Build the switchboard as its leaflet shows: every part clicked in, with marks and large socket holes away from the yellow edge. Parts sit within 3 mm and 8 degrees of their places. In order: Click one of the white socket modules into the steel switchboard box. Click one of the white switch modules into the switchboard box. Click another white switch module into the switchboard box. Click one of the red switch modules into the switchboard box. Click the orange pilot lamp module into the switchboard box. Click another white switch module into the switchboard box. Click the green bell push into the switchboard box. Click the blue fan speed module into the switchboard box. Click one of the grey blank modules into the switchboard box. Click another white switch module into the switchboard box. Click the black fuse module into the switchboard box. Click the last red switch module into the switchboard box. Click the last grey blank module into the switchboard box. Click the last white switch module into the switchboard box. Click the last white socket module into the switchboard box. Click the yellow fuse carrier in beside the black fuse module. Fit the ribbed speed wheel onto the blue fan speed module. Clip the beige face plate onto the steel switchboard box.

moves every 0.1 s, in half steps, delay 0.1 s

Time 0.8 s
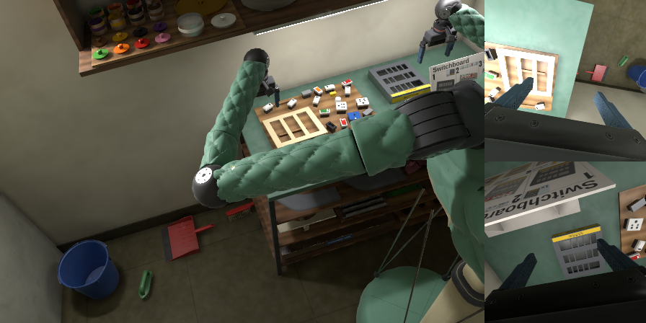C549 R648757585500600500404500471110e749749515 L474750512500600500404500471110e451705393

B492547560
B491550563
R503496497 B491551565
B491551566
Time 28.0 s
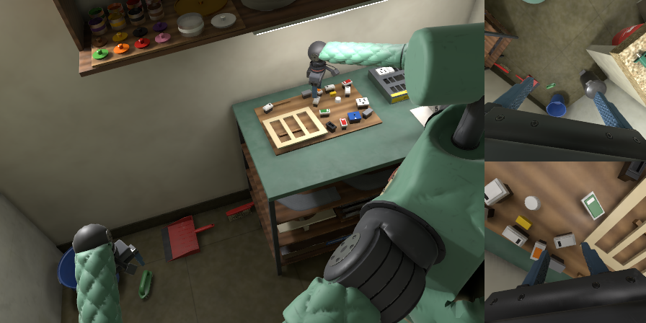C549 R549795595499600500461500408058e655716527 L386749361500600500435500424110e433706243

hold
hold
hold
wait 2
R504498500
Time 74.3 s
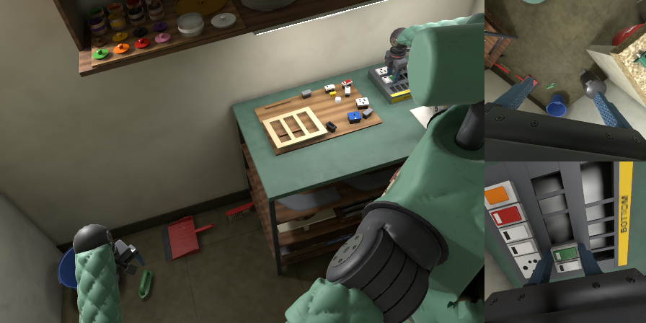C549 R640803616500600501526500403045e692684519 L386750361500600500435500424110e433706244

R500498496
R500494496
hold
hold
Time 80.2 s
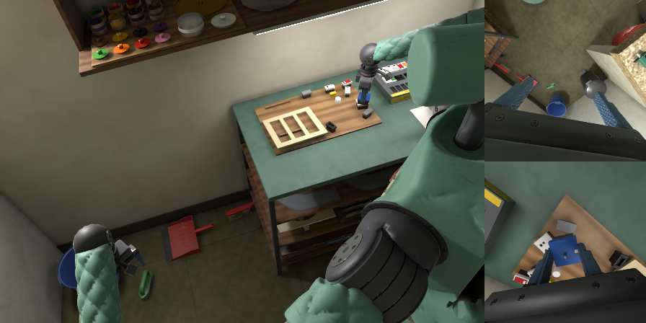C549 R601787575499600501447500415045e696670518 L386749361500600500435500424110e433706244

R562496551500584500500
R558496549500584500500
R558494549502584500500
R558494547502586500500
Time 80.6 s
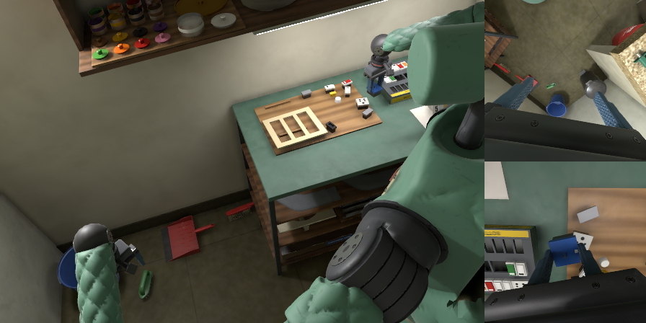C549 R614787587500600501406500465045e698666517 L386749361500600500435500424110e433706244

R558496545500584500500
R558496547500584500500
R560496551502586500500
R560496549502584502500
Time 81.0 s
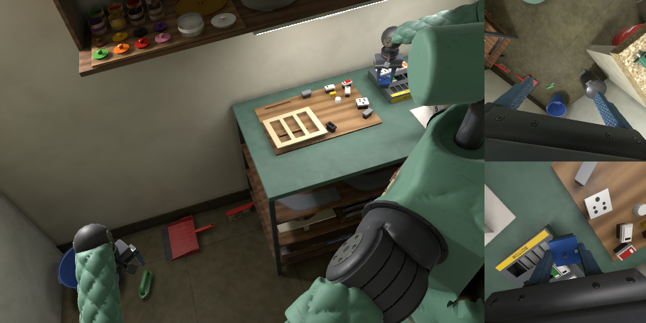C549 R629788600500600501407500537045e698664517 L386749361500600500435500424110e433706244

R560496549500584502500
R565494555500586500500
R565498555500582500500
R560504551502574500500
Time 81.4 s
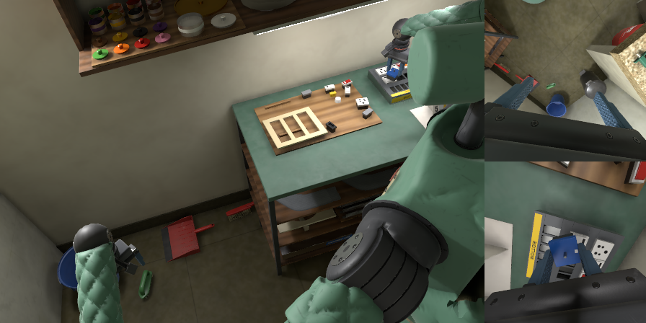C549 R641788611500600500442500581045e698667517 L386749361500600500435500424110e433706244

R554510545502564500500
R539514530502544500500
R519518511500520500500
R504514500
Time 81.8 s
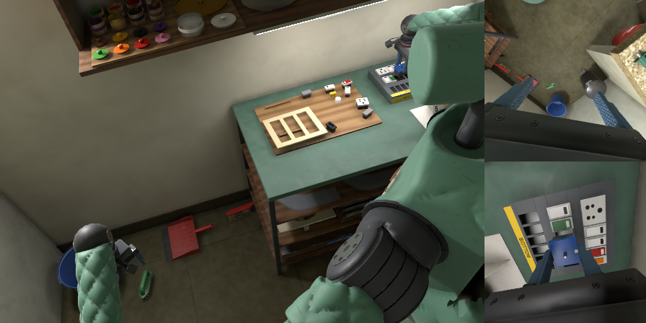C549 R650792618499600500473499596045e696673518 L386749361500600500435500424110e433706244

hold
R500496496502500498500
hold
hold
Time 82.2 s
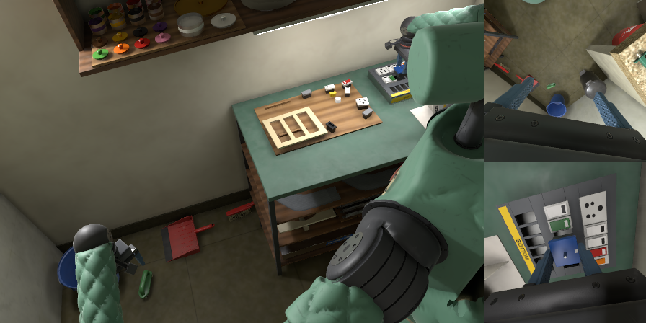C549 R650793618500600501474499596045e696674518 L386749361500600500435500424110e433706244

R500506496498500502500
R498514496
R498520498
R500522498
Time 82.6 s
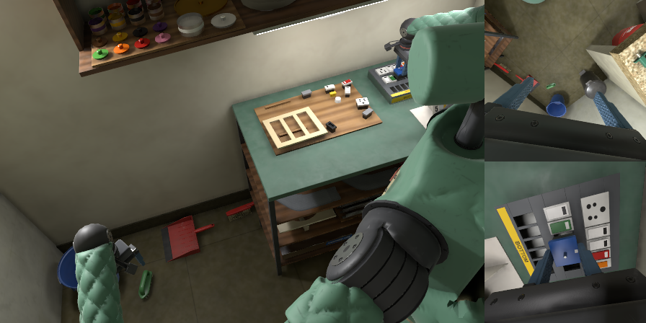C549 R649797618499600500474500596045e695677518 L386749361500600500435500424110e433706244

R500524496
R500526496e484532505
R502526496
R500524498
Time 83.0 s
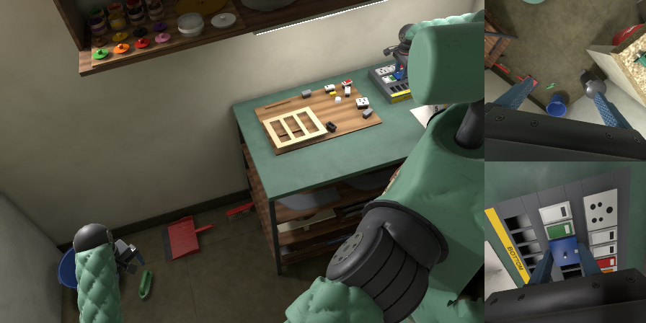C549 R649803618499600500474500597045e693682519 L386749361500600500435500424110e433706244

R500522496
R500522496
R500512496
R500500496
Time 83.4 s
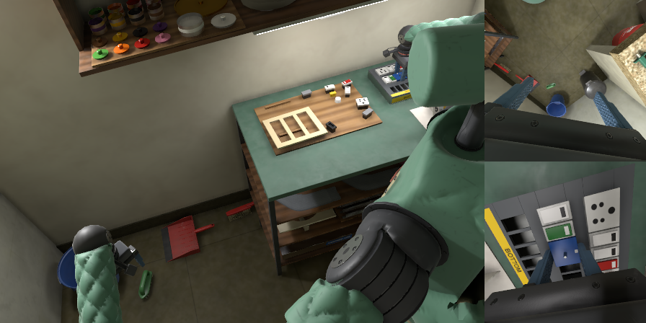C549 R649803618500600500474500597045e692684519 L386750361500600500435500424110e433706244

R500498496
hold
R502496496
hold
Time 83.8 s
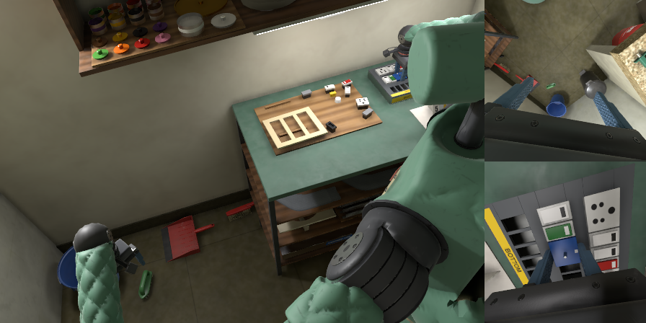C549 R649803618500600500474500597045e693682519 L386749361500600500435500424110e433706244

R500496496500500500510
hold
hold
hold
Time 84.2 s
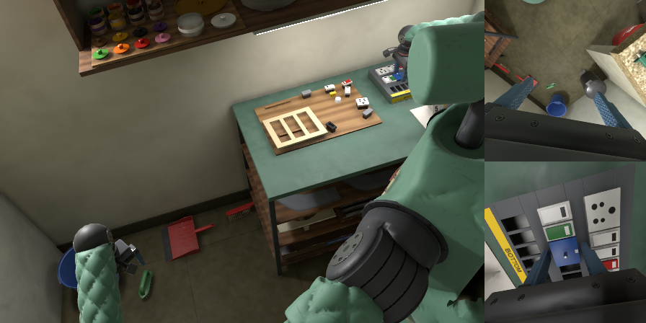C549 R649803618500600500474500597055e693682519 L386749361500600500435500424110e433706244

R500494498502500500507
R500480498
R496462496500498500500
R470446493500488500500
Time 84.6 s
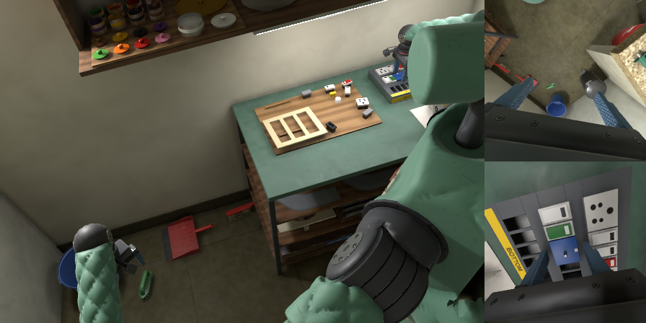C549 R648798618500600500472500596062e694679519 L386749361500600500435500424110e433706244

R438442493500476500500
R405458490500466500500
R389480487500458500500
R379492488500450500500
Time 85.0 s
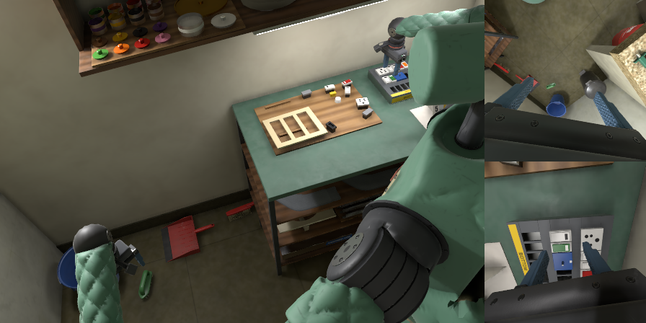C549 R630791616500600500450500587062e692681520 L386749361500600500435500424110e433706244

R379494490500446500500
R379496488500444502500
R381496488500442502500
R381496488500442500500
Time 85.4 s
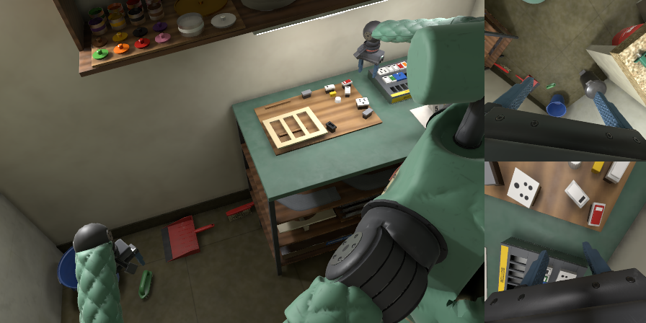C549 R600791614499600500416500554062e681694523 L386749361500600500435500424110e433706244

R381494488502444500500e423556524
R377496486502442500500e415552524
R379494488502442500500e411552522
R383496488500444500500e407548520
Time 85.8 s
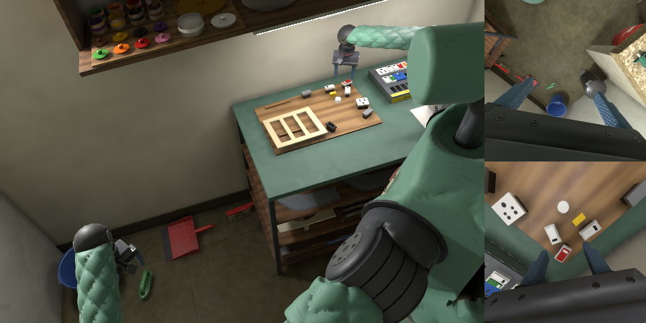C549 R576791612500600500402500517062e666704527 L386749361500600500435500424110e433706244

R383496488500446500500
R381498488500450500500
R389500489502456500500
R403504489502464500500
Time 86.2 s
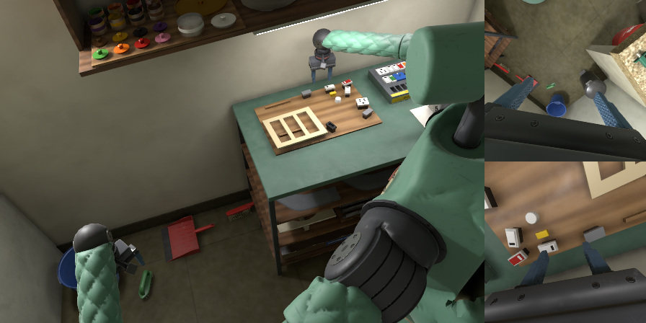C549 R550791610500600500402500479062e647712531 L386749361500600500435500424110e433706244

R426510492500472500500
R456516494500484502500
R486518497502494502500
R502512498
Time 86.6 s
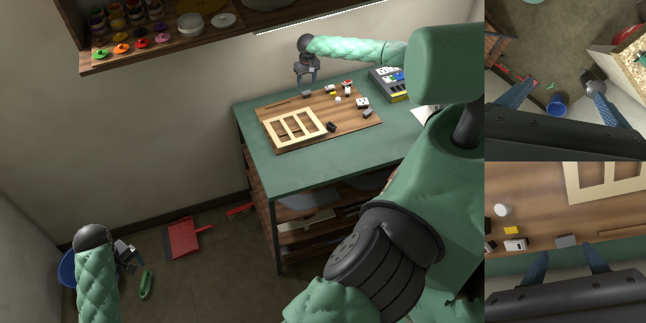C549 R539795609500600500406500465062e638716531 L386750361500600500435500424110e433705243

R504502498500500500500
hold
hold
hold
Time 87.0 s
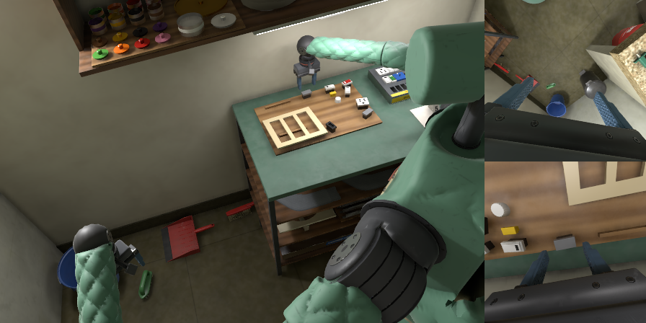C549 R539796609500600500406500465062e637716531 L386749361500600500435500424110e433705243

hold
hold
R504496500
hold
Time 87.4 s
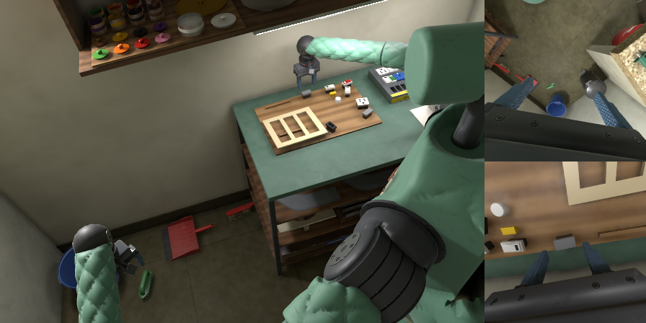C549 R539796609500600500406500465062e638716531 L386749361500600500435500424110e433705243

hold
hold
R500518500
R500538500502502500500
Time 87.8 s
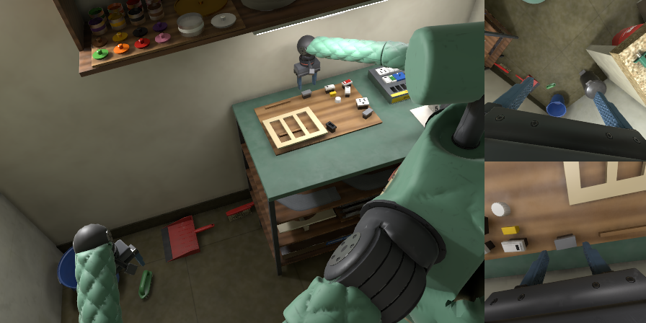C549 R540798609500600500406500465062e637717531 L386749361500600500435500424110e433705243

R500542500
R500536500
R502522498
R502508498500500500460
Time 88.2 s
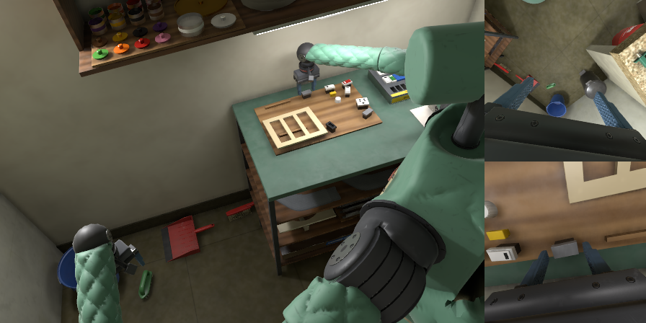C549 R539806610500600501406500466062e634720529 L386750361500600500435500424110e433705243

R502500498500500500460
R502498496500500500460
R502498498500500500460
R502498498500500500490
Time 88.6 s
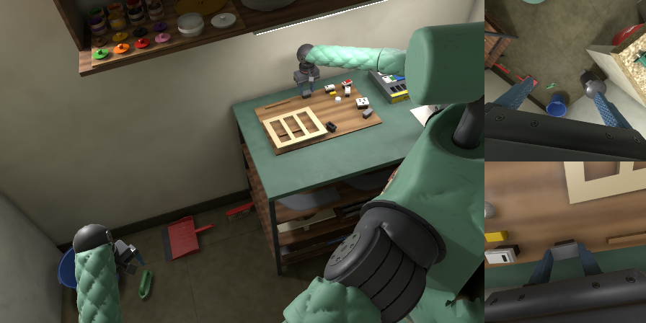C549 R539806609500600500406500466045e634720529 L386750361500600500435500424110e433705243

R502498498500500500490
R502494498500500500490
R502480500e486492507
R504460500
R516432499500496500500
R532412500500488500500
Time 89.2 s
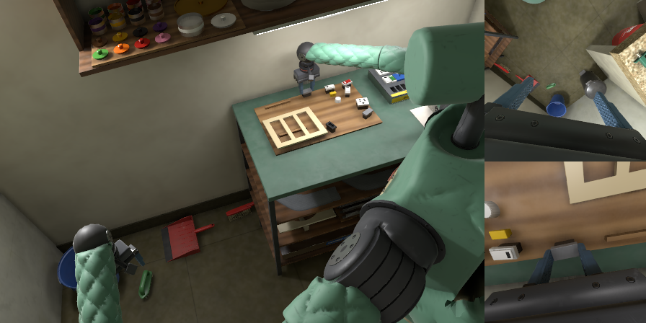C549 R540801609500600500406500466045e638716531 L386750361500600500435500424110e433706243

R570426505500476502500
R604454507500468500500
R621480510498462500500
R623492510498458500500
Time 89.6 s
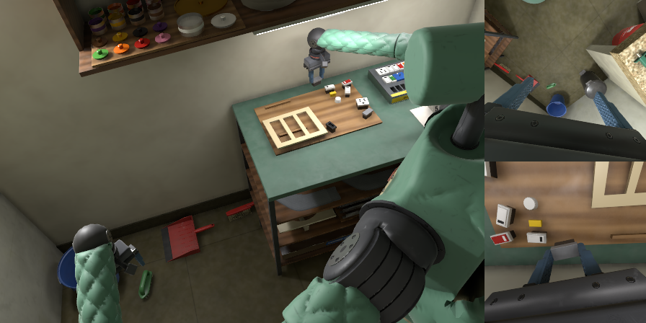C549 R557788611500600501415500448045e656707530 L386749361500600500435500424110e433706243

R623496510500456500500
R625496508500454500500e564458489
R625496508500452500500e561452487
R621496508500452500500
